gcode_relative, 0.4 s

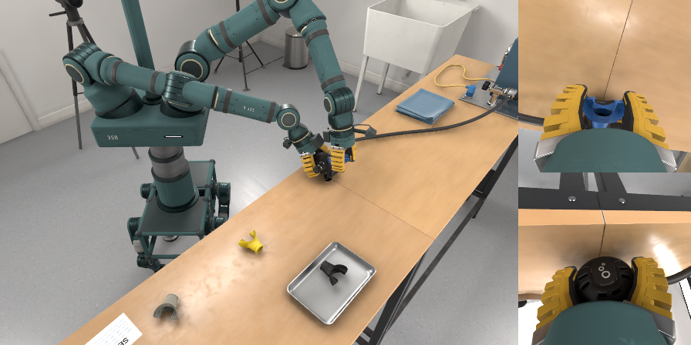R 305 592 28, 25 56 -79, -87 50 7, 67. L 352 654 79, 22 17 -96, 79 -61 7, 48. Camera 1168 415 781, -74 -2 -67, -1 100 -2

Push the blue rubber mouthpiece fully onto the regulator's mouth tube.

T1 G91 G1 X-0.2 Y0.1 Z0.0 A0.0 B0.0 C0.0 S53.2
T2 G91 G1 X-1.0 Y0.4 Z-0.7 A2.3 B2.9 C1.7 S37.9
